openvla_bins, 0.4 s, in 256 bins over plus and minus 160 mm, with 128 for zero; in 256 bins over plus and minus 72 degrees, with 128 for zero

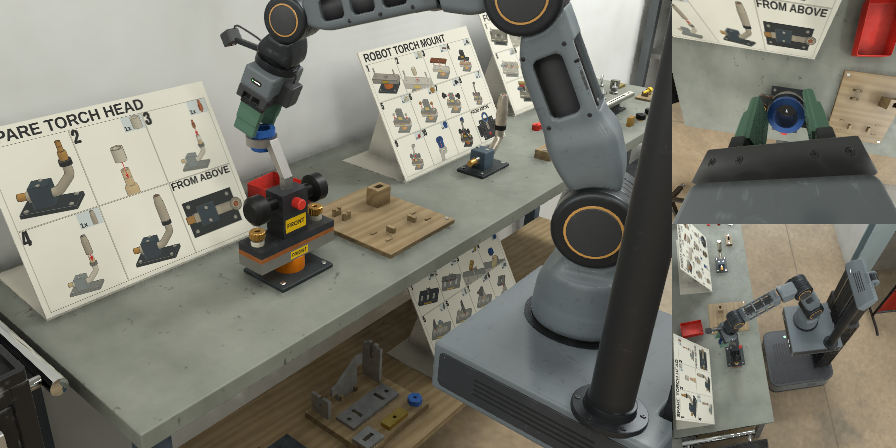R -130 -168 1141, -37 74 57, 44 -40 80, 45. Base. Camera 616, 1 -89 -45

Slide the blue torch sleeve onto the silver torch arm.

128 133 130 128 128 128 94 128 128 128
